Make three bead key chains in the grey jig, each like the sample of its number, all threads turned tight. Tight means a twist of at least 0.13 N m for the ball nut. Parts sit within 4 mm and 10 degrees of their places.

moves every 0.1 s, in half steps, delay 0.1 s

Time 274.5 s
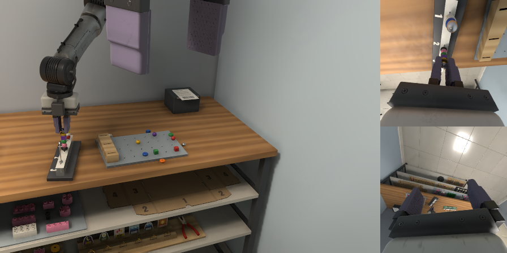C527 R500528338500600500438500421094e419493332 L417631492500600500599500513013e432544562

L500500500500526500500
L502500500500548500500
L502500500500558500500
L500500500500558500500
L500500498500552500500
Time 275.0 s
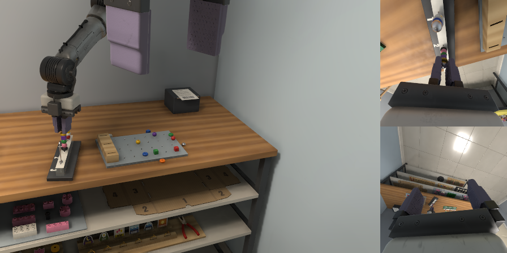C527 R500528338500600500438500421094e419493332 L417631492500600500597500475013e440546560

L500500498500548500500
L500500498500544500500
L500500500500544500500
L500500500500544500500
L500500500500546500500
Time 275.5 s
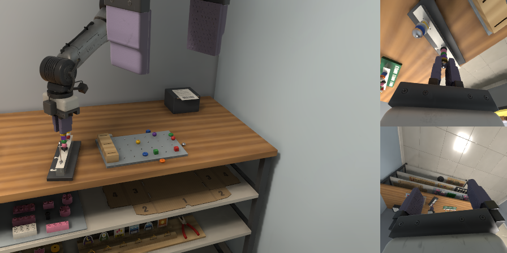C527 R500528338500600500438500421094e419493332 L417631492500600500580500440013e448547558

L500500500500546500500
L500500500500542500500
L500500500500526500500
hold
hold
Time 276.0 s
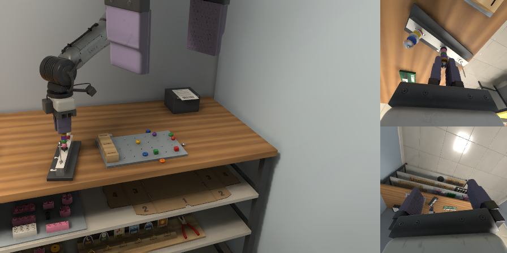C527 R500528338500600500438500421094e419493332 L417631492500600500561500420013e452548556

L500500500500500500515
hold
hold
hold
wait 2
L502500504500498500500
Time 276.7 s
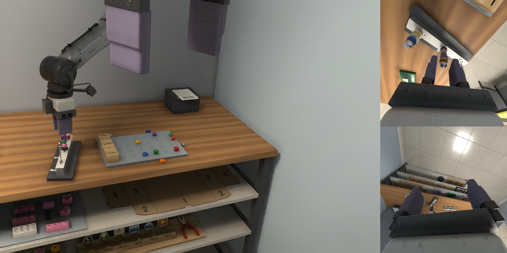C527 R500528338500600500438500421094e419493332 L417631492500600500560500420029e452548556

L515502517502490498500
L531506532506480494500
L544508545509470491500e512480521
L550510550509464489500
L552510554511464491500
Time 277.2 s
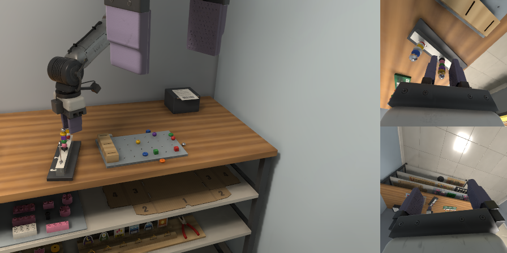C527 R500528338500600500438500421094e419493332 L425633500505600506575500434029e454544560

L550510554511464491500
L550508552511464491500
L550508554513464493500
L550510554514464495500
L550510552514464495500
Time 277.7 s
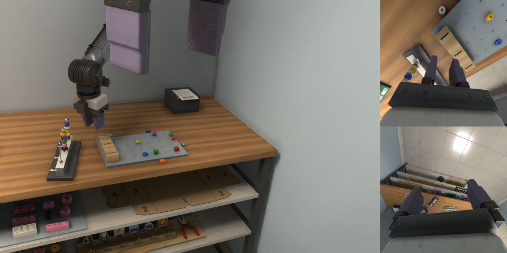C527 R500528338500600500438500421094e419493332 L438635514508598519592500461029e457539565

L548510552514464495500
L548508554514464497500
L550508554514466497500
L550508554514466497500
L546510553514464499500
